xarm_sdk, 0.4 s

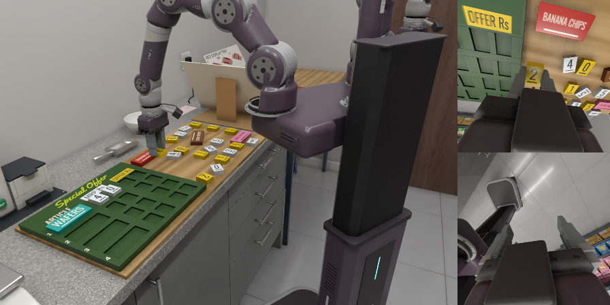R 96 -431 1223, 0 0 -100, 0 -100 0, 94. L 391 388 1002, 0 -2 -100, 51 -86 1, 33. Base. Camera -610 729 1493, 76 -47 -44, -53 -85 -2
right.set_servo_cartesian([96.1, -431.0, 1223.0, -179.9, -0.2, -0.3])
right.set_gripper_position(850)
left.set_servo_cartesian([391.2, 387.6, 1001.8, 179.2, 0.4, 30.9])
left.set_gripper_position(297)
base.move(0.0, 0.0, 0.0)

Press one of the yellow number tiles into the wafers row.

right.set_servo_cartesian([95.9, -430.4, 1223.2, -180.0, -0.2, -0.3])
left.set_servo_cartesian([358.4, 491.9, 988.8, 179.5, 0.1, 31.1])
left.set_gripper_position(8)
